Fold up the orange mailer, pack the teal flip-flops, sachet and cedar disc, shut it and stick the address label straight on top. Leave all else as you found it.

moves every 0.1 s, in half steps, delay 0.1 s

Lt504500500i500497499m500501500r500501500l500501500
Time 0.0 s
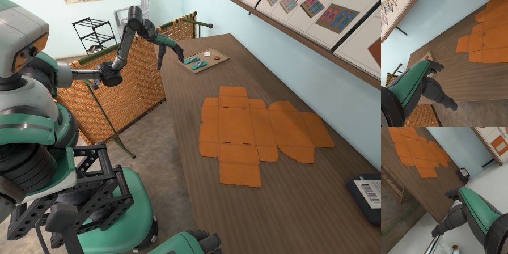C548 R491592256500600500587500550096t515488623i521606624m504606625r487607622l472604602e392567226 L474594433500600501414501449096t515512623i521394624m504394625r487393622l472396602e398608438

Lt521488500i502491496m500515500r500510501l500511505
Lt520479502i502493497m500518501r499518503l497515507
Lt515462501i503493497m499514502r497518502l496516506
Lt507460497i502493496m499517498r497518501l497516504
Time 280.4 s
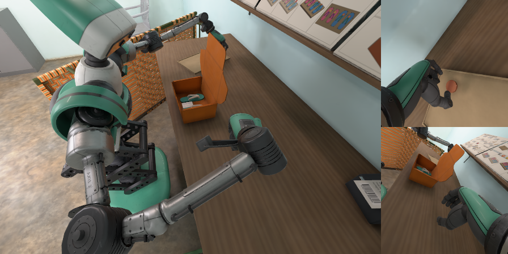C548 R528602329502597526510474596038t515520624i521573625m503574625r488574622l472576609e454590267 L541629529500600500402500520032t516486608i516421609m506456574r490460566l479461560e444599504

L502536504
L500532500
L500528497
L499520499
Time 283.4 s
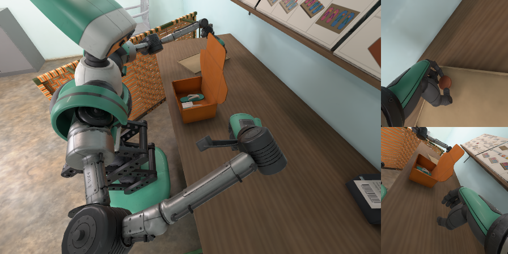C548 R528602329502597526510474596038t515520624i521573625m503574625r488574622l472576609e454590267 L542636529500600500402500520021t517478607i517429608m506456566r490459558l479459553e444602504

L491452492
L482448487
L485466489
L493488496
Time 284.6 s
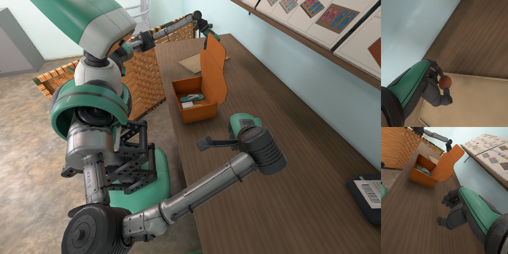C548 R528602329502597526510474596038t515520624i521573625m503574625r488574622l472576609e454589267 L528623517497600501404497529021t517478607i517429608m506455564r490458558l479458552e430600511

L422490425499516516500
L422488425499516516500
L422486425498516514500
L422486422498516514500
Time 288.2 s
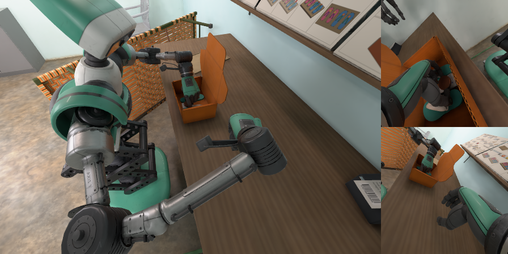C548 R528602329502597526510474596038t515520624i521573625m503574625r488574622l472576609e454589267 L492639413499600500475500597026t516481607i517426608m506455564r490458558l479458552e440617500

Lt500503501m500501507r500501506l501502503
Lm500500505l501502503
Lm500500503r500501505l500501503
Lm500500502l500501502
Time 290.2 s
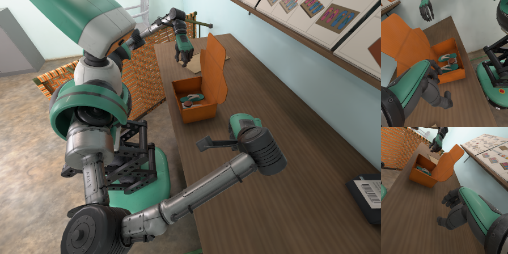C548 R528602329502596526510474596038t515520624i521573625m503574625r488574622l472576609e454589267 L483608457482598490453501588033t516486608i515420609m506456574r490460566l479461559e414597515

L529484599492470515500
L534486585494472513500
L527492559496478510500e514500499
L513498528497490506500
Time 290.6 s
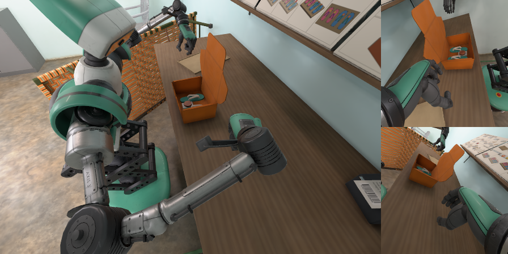C548 R528602329503597526510474596038t515520624i521573625m503574625r488574622l472576609e454589267 L488603478476595479435501576033t516486608i515420609m506456574r490460566l479461559e412595516

hold
hold
hold
Rt516513500i500516500m500491501r499490500l499487500
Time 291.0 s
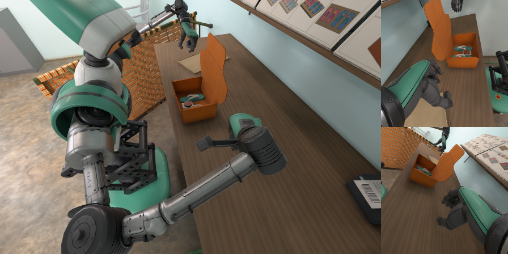C548 R528602329503597526510474596038t515520624i521573625m503574625r488574622l472576609e454589267 L490603481475594476432500573033t516486608i515420609m506456574r490460566l479461559e413594516

Rt517524496i500513501m501484494r499484495l500485499
Rt515535486i501517500m501484494r500484495l501485498
Rt509537479i502517498m501485493r501485493l504487496 L500498500
Rt505533474i502517497m501486491r502486492l505487495
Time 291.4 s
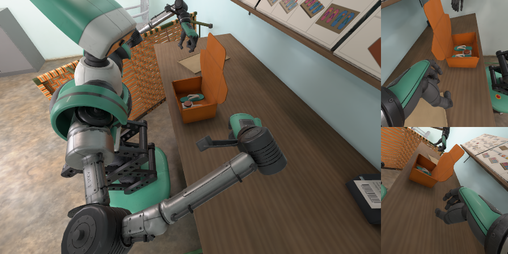C548 R528602329502597526510474596015t531544620i521588626m504559621r487559618l472561608e454589267 L490603481475594476432500573033t516486608i515420609m506456574r490460566l479461559e413594516

Rt501525477i502517496m501486491r502486492l505488495
Rt500516483i502517494m500487490r502487491l505489493
Ri502516493m500489489r502488490l504489493
Ri501513493m500489489r502489489l504490492
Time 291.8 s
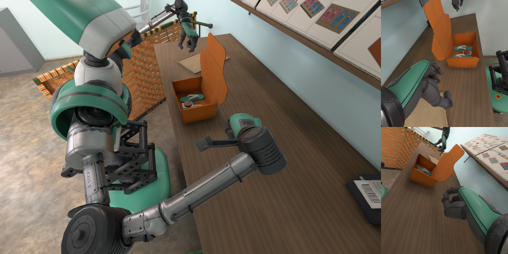C548 R528602329502597526510474596000t535579591i524611621m505541610r489541608l478546602e454589267 L490603481475594476432500573033t516486608i515420609m506456574r490460566l479461559e413594516

Rt503501497i501512492m500491487r501490488l504491492
Rt505500497i501511492m500492487r501491488l507492491
Ri501511491m500495490r501493488l507495491
Ri501511490m500498492r501496490l505496492
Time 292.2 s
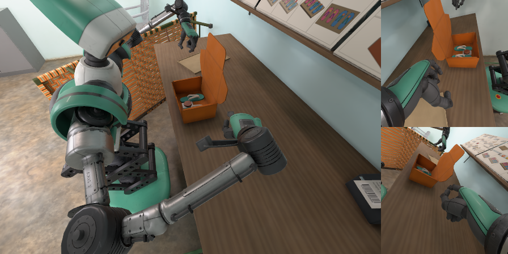C548 R528602329502597526510474596000t539584585i525628611m505529594r491527593l480532591e454589267 L490603481475594476432500573033t516486608i515420609m506456574r490460566l479461559e413594516

Rt500500501i501510490m500500494r500498492l504497493
Rt498500502i501508492m500501495r500500494l503499494
R500498500t498500501m500501495r499501495l503499495
Rm500502495r499501495l503500495
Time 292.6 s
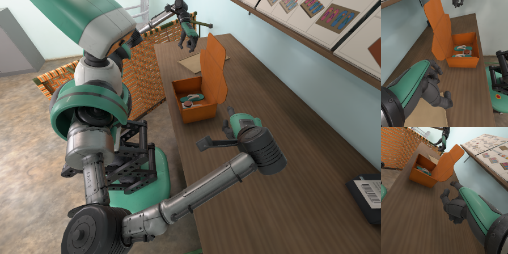C548 R528602329502597526510474596000t540583585i527641599m505527585r493523581l482527582e454589267 L490603481475594476432500573033t516486608i515420609m506456574r490460566l479461559e413594516

Rt499500500m500502495r499502495l503500495
Rm500502495r499502495l503500495
Rm500502495r499502496l502500495
Rm500502495r499502496l502501495 B497500500
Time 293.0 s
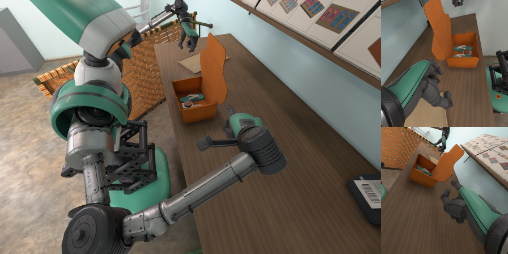C548 R528602329502597526510474596000t539583586i527643597m505529578r492525574l482527577e454589267 L490603481475594476432500573033t516486608i515420609m506456574r490460566l479461559e413594516

Rm500503496r500502496l502501496 B486499501
Rm500503496r500503496l502501496 B471497503
Rm500503496r500503496l502501495 B458495504
Rm500503496r499503497 B449495504
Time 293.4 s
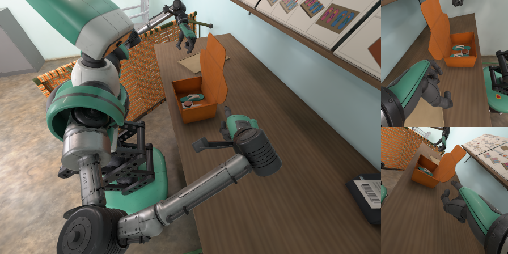C548 R524603328502597526510474596000t539583586i527643597m505533572r492528568l482528572e449590266 L485604481474594476432500573033t516486608i515420609m506456574r490460566l478461559e407595514

Rm500503496r499503497l501501496 B443495504
Rm500503497r499503497l501502496 B443494505
Rm500503497r499503497l501502496 B448494505
Rm500503497r499503497l501502496 B456496504
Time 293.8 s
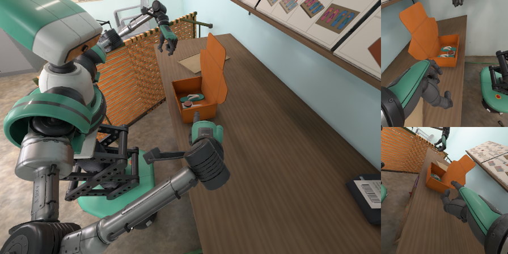C548 R501602322502597526508474596000t539583586i527643597m505537567r491532563l482529567e428589260 L459603474475594476431500572033t516486608i515420609m506456574r490460566l479461559e382594507

R504502501r499503497l500502496 B468497502
Rr499503497l500502496 B483498501
Rl500502496
Rl500502497
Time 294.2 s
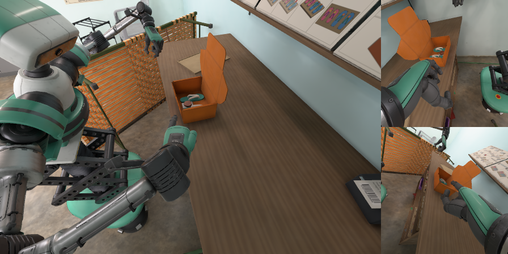C548 R487601319502596526508474596000t539583586i527643597m505540564r490536559l481532562e415589256 L444603471476594476430500571033t516486608i515420609m506456574r490460566l479461559e368594503

Rl500502497
Rl500503497
Rl500503497
Rl500503497
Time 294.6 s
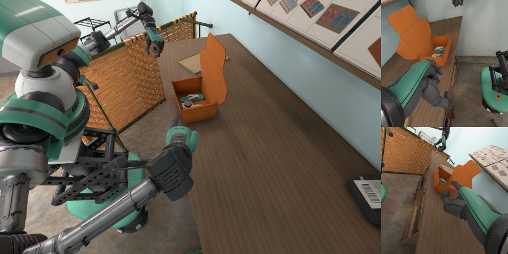C548 R488602319502597526508474596000t539583586i527643597m505540564r490537558l480534558e415589256 L445603471475594476430500571033t516486608i515420609m506456574r490460566l479461559e368594503

Rl500502498
hold
Rl500501499
hold
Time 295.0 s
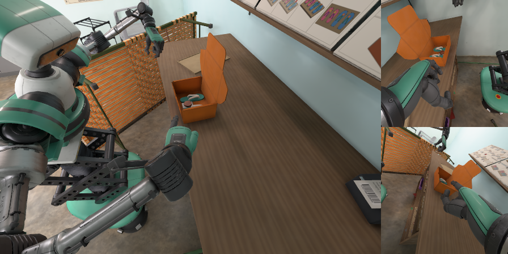C548 R488602319502597526508474596000t539583586i527643597m505540564r490537558l479537555e415589256 L446603471475594476430500571033t516486608i515420609m506456574r490460566l479461559e368594503

Lt500500501i500499502m500500501
Lt501505508i501493510m499499513
Lt502513514i504483515m499488534
Lt498521513i504478511m499458546
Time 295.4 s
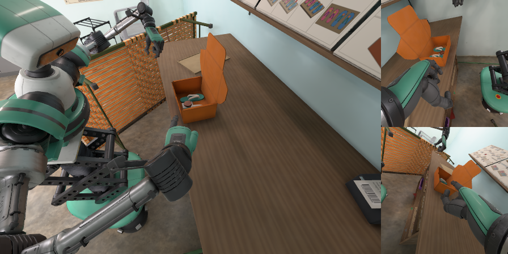C548 R488602319502597526508474596000t539583586i527643597m505540564r490537558l479538554e415589256 L445603471475594476430500571035t516487611i515418613m506457578r490460566l479461559e368594503

Lt498520506i507484504m501445534
Lt500513501i505493501m501452515
Lt500506499i504498500m501474502
hold
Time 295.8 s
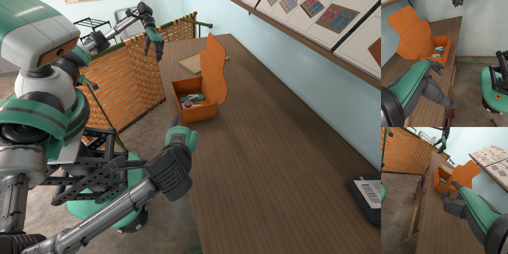C548 R488602319502597526508474596000t539583586i527643597m505540564r490537558l479538554e415589256 L445603471475594476430500571096t515511623i523395624m506404625r490460566l479461559e368594503

hold
R508484542504510498500 L525500496483486504500t500491501i500509501m500506500
R519470584507520498500 L551500494468470506500t500485501i500514501m500512500
R523464604508524497500 L563502495461464508500t500484501i500514501m500512500
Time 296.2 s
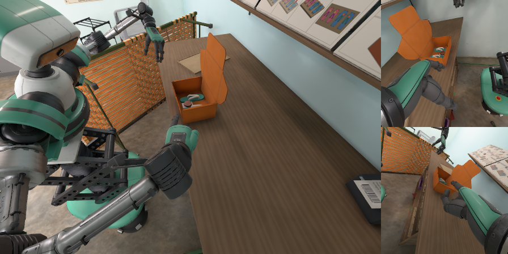C548 R488601322503596527510473596000t539583586i527643597m505540564r490537558l479538554e416590256 L447603470476592470427503568096t515510623i524397625m506395625r490460566l479461559e369595503

R523462604511524494500 L563500495461462508500t499487500i500512500m500512500
R520462601512524495500 L562496494462462506500t499487500i500512500m500512500
R521462599512524495500 L563494495462462506500t500494500i500505500m500512500
R522462601511524494500e552502541 L565494499461464508500t500495500i500505500m500505500
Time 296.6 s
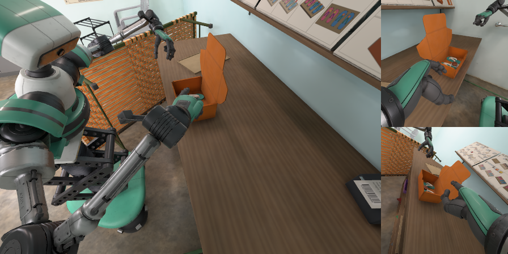C548 R494593345510594532526466590000t539583586i527643597m505540564r490537558l479538554e426594262 L462602468483578440411514544063t515491624i524415625m506412625r490460566l479461559e372600502

R523462604510524495500e555496547 L567494501461464508500m500504500
R523460604508524497500e560492556 L567492501461464508500t500491500i499505500m500503500
R523460604505524497500e560486565 L567490504459466506500t500499500i500501500m500502500
R524460602503528497500 L567490506458466505500t501493499i500504499m500504499
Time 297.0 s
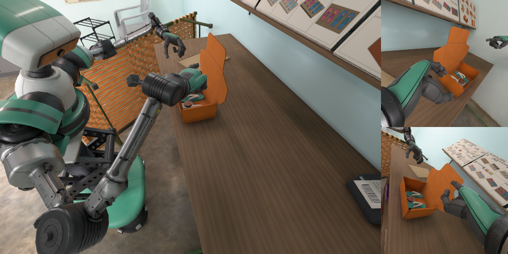C548 R499585366518592535540461583000t539583586i527643597m505540564r490537558l479538554e439594273 L477600467498556417402517514050t515485624i524421625m506420625r490460566l479461559e376605500

R525462603503530497500 L568490508456466507500t500503500i500499500m501500500
R527468605503532497500 L569490510456466507500e518518489
R530474605501536499500 L570490512456466507500
R534488600503538497500 L570490515458466508500
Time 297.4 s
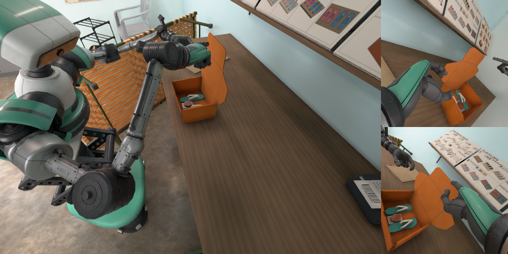C548 R506578388525591532556460572000t539583586i527643597m505540564r490537558l479538554e451589290 L492597468517528405402511486048t515484624i524421625m507421625r490460566l479461559e380609497

R533500589504536496500 L565494515462470506500
R521502554504522496500 L540494509476480503500
L514496502
R500498500501502499500
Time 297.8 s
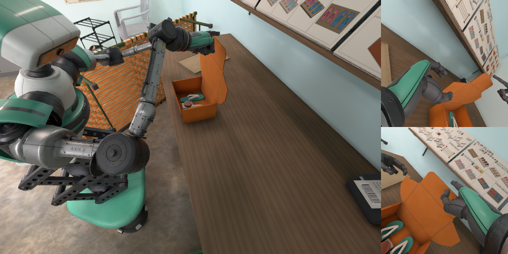C548 R512577406532591526571458557000t539583586i527643597m505540564r490537558l479538554e457584307 L506594471535504406406501465050t515485624i523421625m507420625r490460566l479461559e384613494

hold
R500500500
hold
R500504500
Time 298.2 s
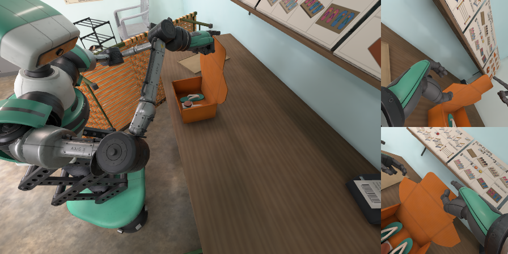C548 R512577406533591526571458556000t539583586i527643597m505540564r490537558l479538554e457584308 L506594471536504407407500464050t515485624i523421625m507420625r490460566l479461559e384613494

R500514500
R500520500
R499522499
R491518498
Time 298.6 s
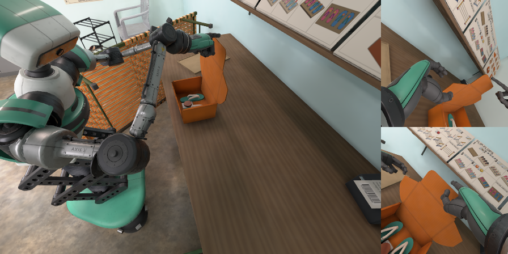C548 R513580406533591526571458556000t539583586i527643597m505540564r490537558l479538554e457586307 L506594471536504407407501464050t515485624i523421625m507420625r490460566l479461559e384613494

R486512495
R483508495i500499500
R480508495i500499500
R476508494i500498502
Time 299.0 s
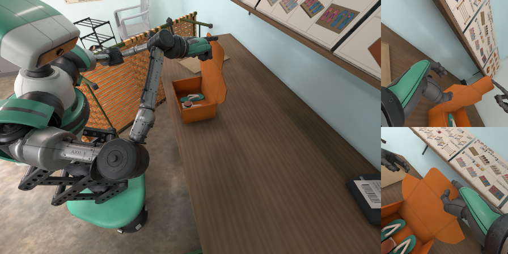C548 R510582405534590527571457556000t539583586i527645594m505540564r490537558l479538554e456588305 L506594471536504407407501464050t515485624i523421625m507420625r490460566l479461559e384613494

R474510493i500495506e496498483
R471514493i499491510
R470520492i500492510
R470528492
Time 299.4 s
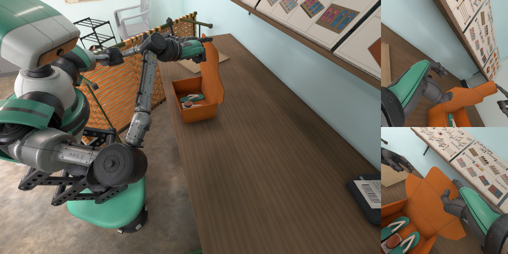C548 R505584404534590527571456556000t539583586i527647592m505540564r490537558l479538554e455588302 L506594471536504407407501464050t515485624i523421625m507420625r490460566l479461559e384613494

R474538493i500493509
R477544496i500490512
R481552497i500489514
R487558496i501489515 L503502500499500501500
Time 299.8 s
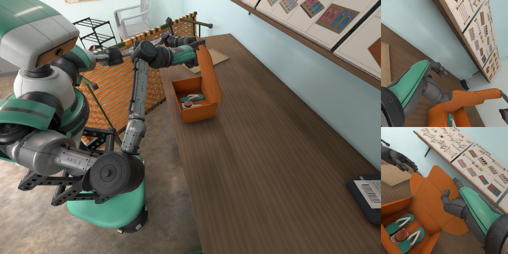C548 R498587403536589529569454555000t539583586i527652585m505540564r490537558l479538554e454591298 L505594471536504407407501464050t515485624i523421625m507420625r490460566l479461559e384613494

R491560498i501490515
R496552499i501489515
R493538499492500509500i499488513
R496530499492500509500i497488513
